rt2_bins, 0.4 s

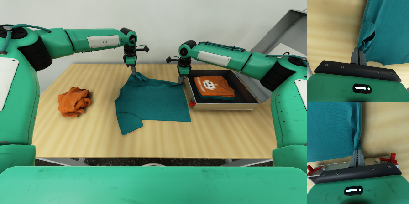R 674 -175 46, 0 -1 -100, 100 0 0, 2. L 711 127 88, 1 -1 -100, -100 0 -1, 3. Base. Head 0 50. Camera 133 0 483, 64 0 -77, 0 -100 0

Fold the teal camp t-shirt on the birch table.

0 113 129 128 128 128 128 255 87 130 128 128 128 128 255 128 128 128 128 128
